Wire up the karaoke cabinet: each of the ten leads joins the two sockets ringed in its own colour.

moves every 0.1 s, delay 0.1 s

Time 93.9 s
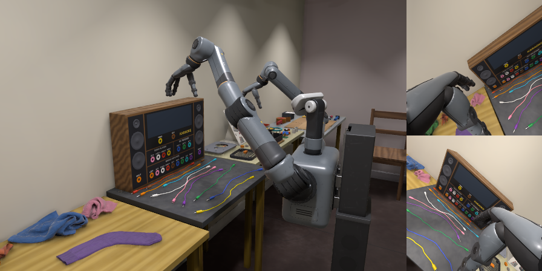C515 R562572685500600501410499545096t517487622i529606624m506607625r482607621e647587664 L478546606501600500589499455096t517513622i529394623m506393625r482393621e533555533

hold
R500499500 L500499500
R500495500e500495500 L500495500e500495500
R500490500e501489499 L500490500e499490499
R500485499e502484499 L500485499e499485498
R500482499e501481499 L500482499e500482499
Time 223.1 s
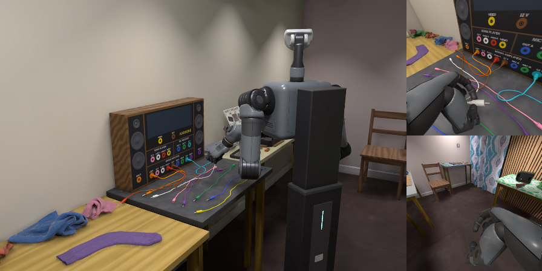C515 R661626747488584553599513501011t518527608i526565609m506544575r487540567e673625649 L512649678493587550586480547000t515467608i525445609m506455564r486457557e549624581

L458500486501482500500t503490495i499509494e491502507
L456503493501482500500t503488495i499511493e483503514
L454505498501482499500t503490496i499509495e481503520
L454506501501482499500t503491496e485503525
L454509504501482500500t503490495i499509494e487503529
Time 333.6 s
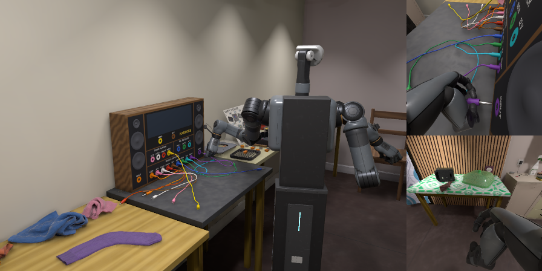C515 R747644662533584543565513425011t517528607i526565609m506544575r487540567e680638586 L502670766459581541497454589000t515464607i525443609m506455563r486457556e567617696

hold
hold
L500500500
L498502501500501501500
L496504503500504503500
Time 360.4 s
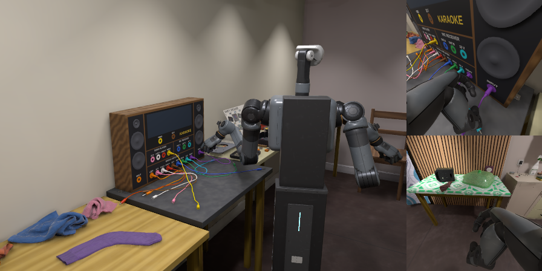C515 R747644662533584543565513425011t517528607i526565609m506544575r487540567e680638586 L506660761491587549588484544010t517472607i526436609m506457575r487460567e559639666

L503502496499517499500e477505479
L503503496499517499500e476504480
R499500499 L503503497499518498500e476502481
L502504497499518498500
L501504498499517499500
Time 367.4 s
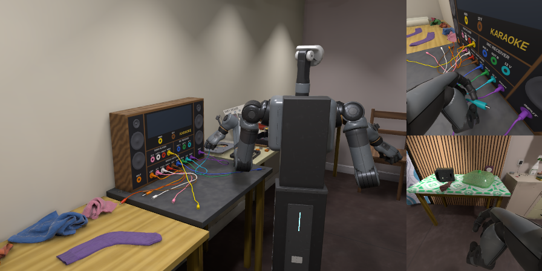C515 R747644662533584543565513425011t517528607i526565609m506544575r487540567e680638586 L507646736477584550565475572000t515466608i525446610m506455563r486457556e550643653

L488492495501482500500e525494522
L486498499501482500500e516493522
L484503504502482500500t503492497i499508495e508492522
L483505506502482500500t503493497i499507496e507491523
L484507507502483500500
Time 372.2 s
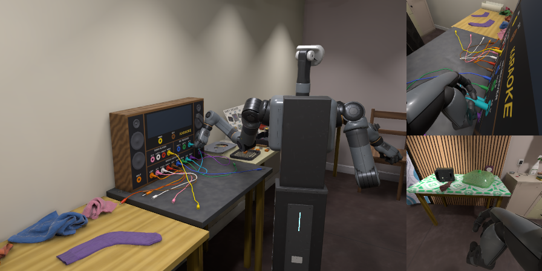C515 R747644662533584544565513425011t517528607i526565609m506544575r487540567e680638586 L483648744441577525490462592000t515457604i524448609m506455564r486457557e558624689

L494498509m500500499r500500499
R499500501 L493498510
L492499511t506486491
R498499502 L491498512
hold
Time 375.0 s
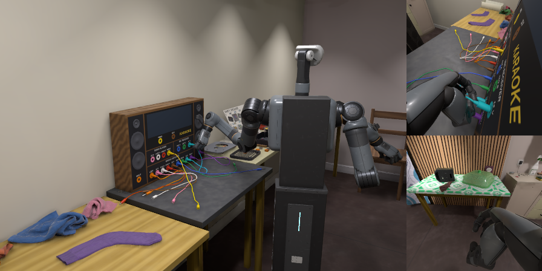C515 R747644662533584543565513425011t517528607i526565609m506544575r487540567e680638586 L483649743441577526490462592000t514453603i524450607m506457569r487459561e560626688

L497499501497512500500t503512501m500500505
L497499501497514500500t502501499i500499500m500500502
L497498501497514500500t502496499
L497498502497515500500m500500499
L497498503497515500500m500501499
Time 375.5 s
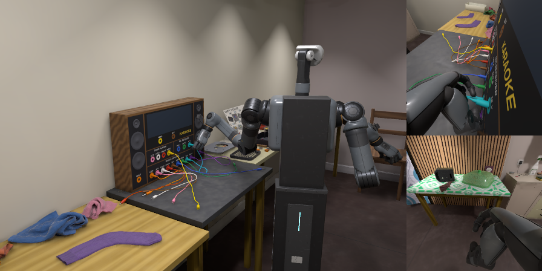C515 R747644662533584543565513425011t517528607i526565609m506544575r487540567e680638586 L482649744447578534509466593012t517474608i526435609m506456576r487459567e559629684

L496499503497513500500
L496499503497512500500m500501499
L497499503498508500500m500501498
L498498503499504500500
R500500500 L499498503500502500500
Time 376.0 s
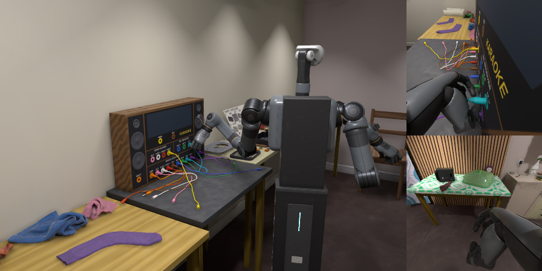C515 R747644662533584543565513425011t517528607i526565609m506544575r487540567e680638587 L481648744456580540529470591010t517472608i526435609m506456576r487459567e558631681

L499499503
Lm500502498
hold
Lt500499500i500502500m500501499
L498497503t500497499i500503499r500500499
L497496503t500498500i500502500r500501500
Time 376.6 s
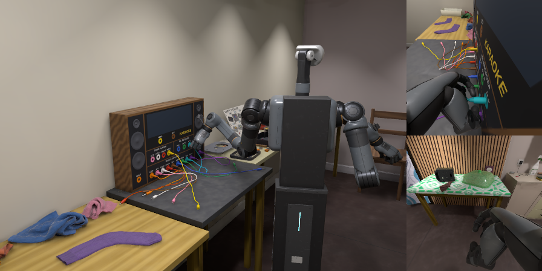C515 R747644662533584543565513425011t517528607i526565609m506544575r487540567e680638586 L481648745457580542532470590009t517472608i525436609m506456575r487459567e559632680

Lt500496500i500504500m500501499
L498497503i500504501m500501499r500500501
Li500504500
Lt500498500i500505500
Lt500497500i500499500
Lt500501500i500501500
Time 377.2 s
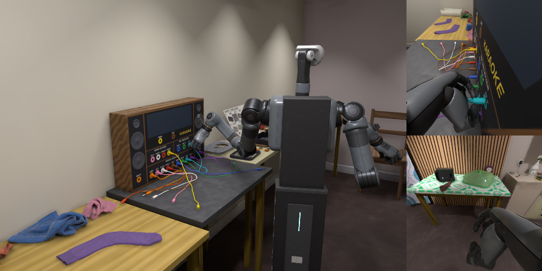C515 R747644662533584543565513425011t517528607i526565609m506544575r487540567e680638586 L481647745457580542532470590002t517467608i525442609m506455576r487460567e558631681

Lt501492496i499509495m500501497r500500498
Lt502484492i498517490r500500497
Lt503479488i498521485r500500497
Lm500500497r500500497
R500500500 Lr500500497
Lt504480489m500500497r500500497
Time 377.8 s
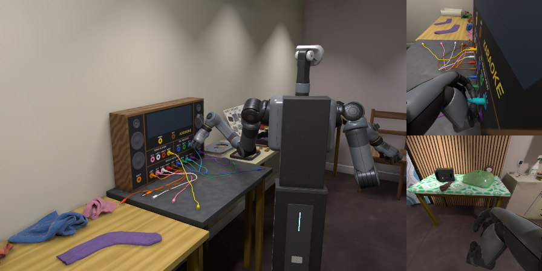C515 R747644662533584543565513425011t517528607i526565609m506544575r487540567e680638586 L481648745457580541531470590000t516465606i525443608m506454575r487460564e558631681

Lm500500497r500500497
hold
Li498520486m500500497r500499497
hold
L499499503
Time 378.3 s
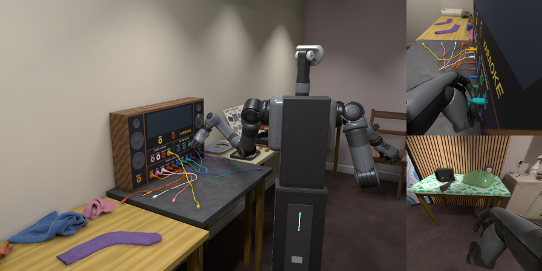C515 R747644662533584543565513425011t517528607i526565609m506544575r487540567e680638586 L481648745457580541531470590000t516464607i525443608m506452572r487459559e558631681

Lm500500497r500499498
L499500503
L499501503
hold
hold
Lm500501498r500499500
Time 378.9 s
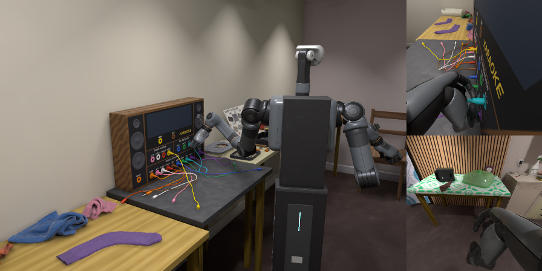C515 R747644662533584543565513425011t517528607i526565609m506544575r487540567e680638586 L481648745457580541531470590000t516464606i525443608m506452570r487458556e558631681

hold
L500501503
L501501502
L502502501m500501498
L503502501
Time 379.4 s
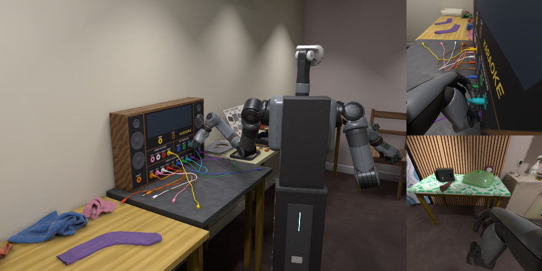C515 R747644662533584543565513425011t517528607i526565609m506544575r487540567e680638586 L481648745457580541531470590000t516464606i525443608m506452568r486457556e558631681

L504502500
L504502499m500501498
L505501499
L505501499
Lm500501498
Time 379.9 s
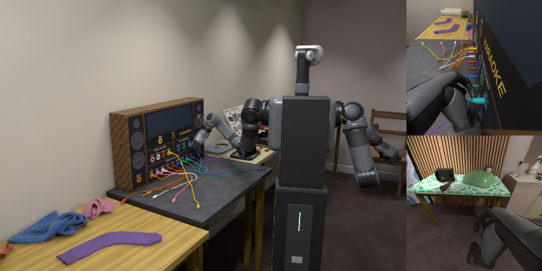C515 R747644662533584543565513425011t517528607i526565609m506544575r487540567e680638586 L481648745457580542532470590000t516464607i525444608m506454565r486457556e559632680

hold
hold
hold
hold
hold
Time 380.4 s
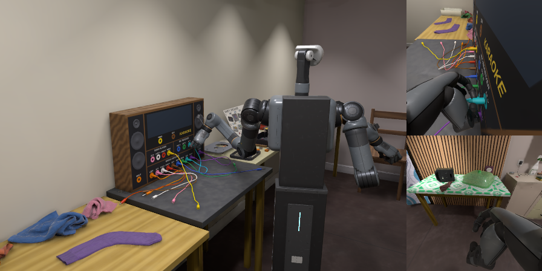C515 R747644662533584543565513425011t517528607i526565609m506544575r487540567e680638586 L481649745457580542532470590000t516464607i525444608m506455563r486457556e559632680

hold
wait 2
L502501500
L501501502
L500500503
L498500505
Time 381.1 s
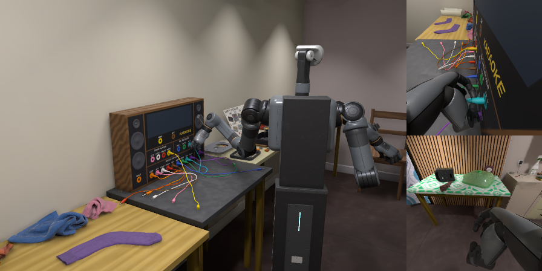C515 R747644662533584543565513425011t517528607i526565609m506544575r487540567e680638586 L481649745457580541531470590000t516464607i525444608m506455563r486457556e558631681

L497501506
R499500502 L496501508
R499500502 L496501509
L496501509
L495501509
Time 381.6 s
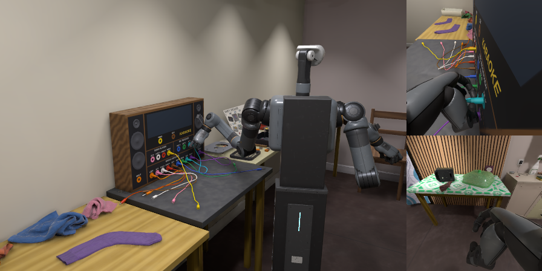C515 R747644662533584544565513425011t517528607i526565609m506544575r487540567e680638586 L480648746457580541531470590000t514463606i525443608m506455563r486457556e557631682

L495501509
L496501509
hold
hold
L499501504t506484492i498519488m500501501r500501501
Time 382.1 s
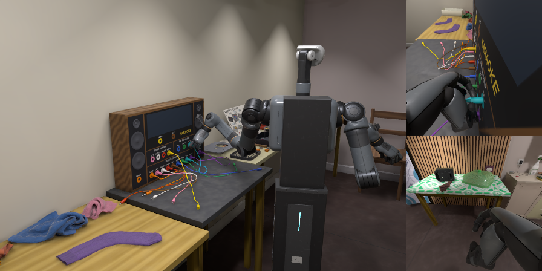C515 R748644661533584544565513425011t517528607i526565609m506544575r487540567e680638586 L480648746457580541531470590000t514463605i525443608m506455563r486457556e557630682

L501500500t504493497i499509494m500501505r500502504
L501501500t503505501i500497499m500502508r500501505
R500500500 L500500500t503508502i501493501m500500506r500502507
R500500500 L500498500t503509502i501492501m500499508r500501507
L500495499t501506501i501494501m500499508
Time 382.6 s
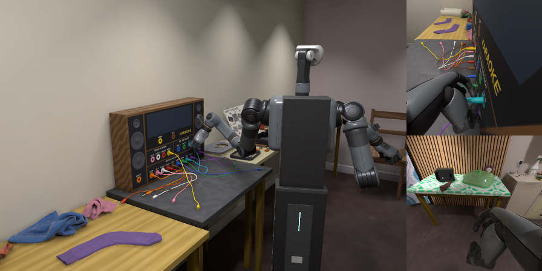C515 R747644662533584543565513425011t517528607i526565609m506544575r487540567e680638586 L480648746457580542532470590003t517467607i525439608m506457569r487459562e558631681

L502491497t500502500i500498500m500499508
R500500500 L504488494
L504488484502500501500i500501500m500500499
L502489472503499501500i500501500
L498494466504499501500m500501497
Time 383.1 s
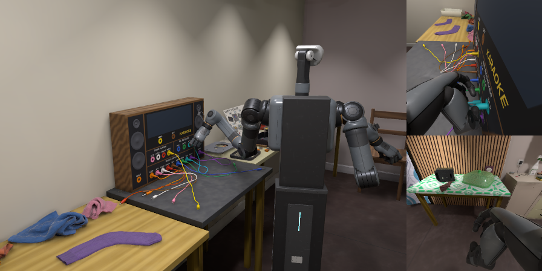C515 R747644662533584543565513425011t517528607i526565609m506544575r487540567e680638586 L482643741456579543532469590011t518472607i526435609m506456577r487460567e559632680

L495500466505499502500
L493510469505499502500e506514472
L493519474505499502500e500515468
L494527484506499501500e493513466
L495532495506499501500e490510469
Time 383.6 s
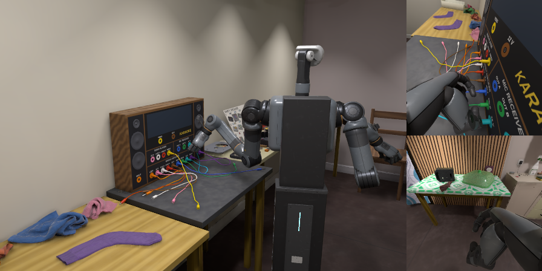C515 R747644662533584543565513425011t517528607i526565609m506544575r487540567e680638586 L479645725453574549531462587010t518472607i526435609m506456575r487460567e563640665

L497531508505499502500e493505483
R500500500 L501528519505499502500e499501497
L503523526506499501500e501498506
L504521527506499501500e500497509
L502519520504499501500
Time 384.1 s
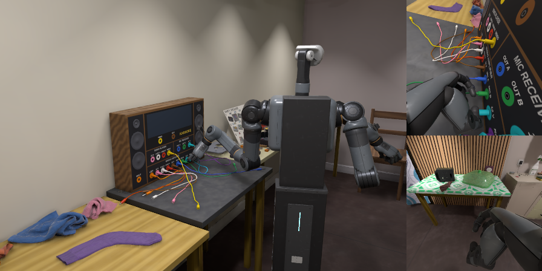C515 R747644662533584543565513425011t517528607i526565609m506544575r487540567e680638586 L478662732450566556531453583010t518472607i526435609m506456575r487460567e560642658

L499517512
L498512506501500500500
L499507502
L499505500
L499504500
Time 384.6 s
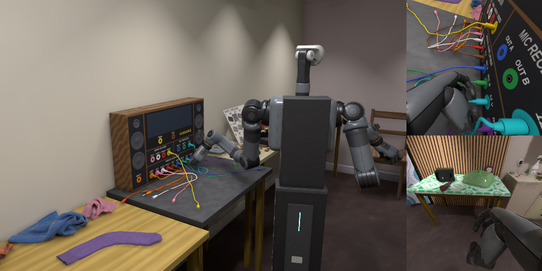C515 R747644662533584543565513425011t517528607i526565609m506544575r487540567e680638586 L478669737448564557530451582010t518472607i526435609m506456575r487460567e560641660

hold
hold
hold
L499504500t500499500i500501500
L499506500t500495499i499505498m500500498r500500498
Lt500496500i500505500m500499500r500501500
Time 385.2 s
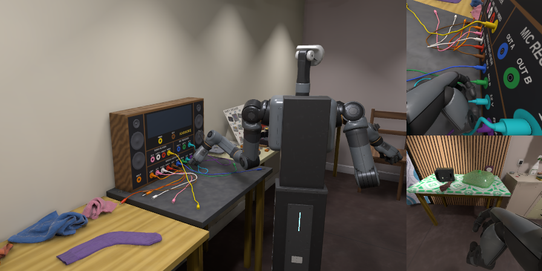C515 R747644662533584543565513425011t517528607i526565609m506544575r487540567e680638586 L478670737448564557531451582009t518472607i525436609m506456575r487460567e560641660

Lt500497500i500504500m500500501r500500501
Lt500498501i500504501m500500501r500500501
Li500505500
Lt500497500i500505500
L500502501t500496500i500505500
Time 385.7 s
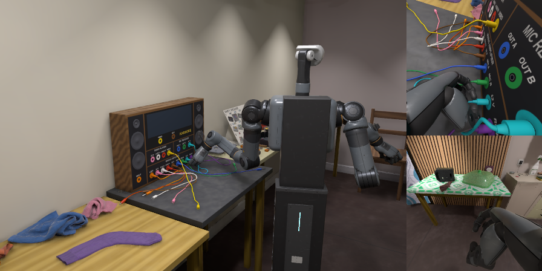C515 R747644662533584543565513425011t517528607i526565609m506544575r487540567e680638586 L478670737448564557530451582001t518467608i525443609m506456575r487460567e560641660

Lt500496500i500500499
Lt500498499i500504498
Lt501491495i499510494m500500498r500500498
Lt502486492i499516491m500500497r500500497
Lt503483491i499517489m500500497r500500497
Lt503483490m500500497r500500497
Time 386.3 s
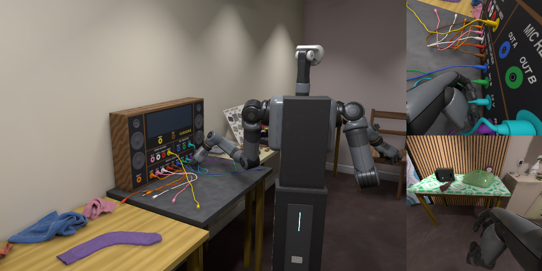C515 R747644662533584543565513425011t517528607i526565609m506544575r487540567e680638586 L478670737448564557530451582000t517465608i525444610m506456574r487460566e560641660

L499501503i499518488m500500497r500500497
L497501504m500500497r500500497
L497500506t503485492m500500497r500500497
R500500500 L497499507
L496499508i499517489m500500497r500499497
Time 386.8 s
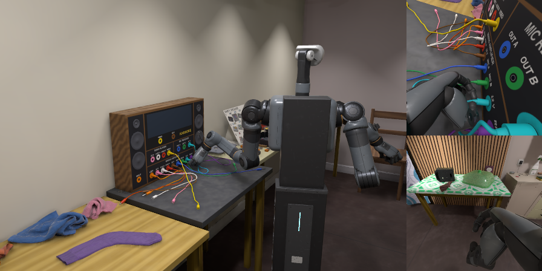C515 R747644662533584544565513425011t517528607i526565609m506544575r487540567e680638586 L477671737448564556529451582000t517462606i525445609m506456568r487460560e559641660

L495499509
hold
L495499509m500499498r500499499
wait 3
L495499510
L495498511
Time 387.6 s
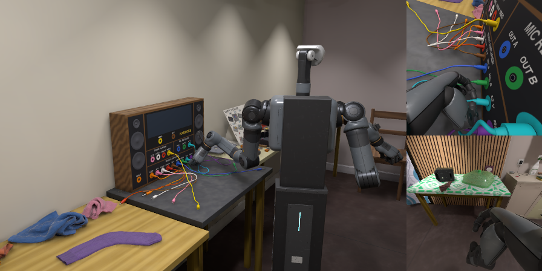C515 R748644661533584544565513425011t517528607i526565609m506544575r487540567e680638586 L477671737448564556529451583000t516461606i525445609m506455564r487458557e559641661

L496498512
L496498512
hold
L495498510
hold
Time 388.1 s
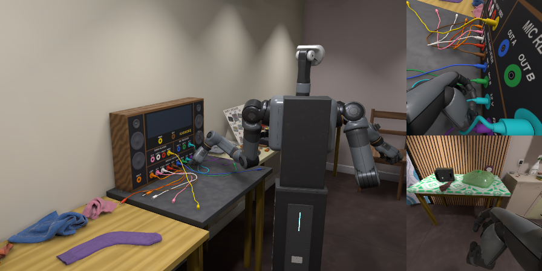C515 R748644661533584544565513425011t517528607i526565609m506544575r487540567e680638586 L478671738448565556528451583000t516460605i525444609m506455564r487458557e559641662

hold
L498499504t503490495i499515490
L501500500t502499499i500506495m500501504r500501504
L501501500t501508503i501495499m500502508r500503507
R500500501 L500500500t500511503i501491500m500500507r500503507
L500497499t500512503i501490501m500499508r500500506
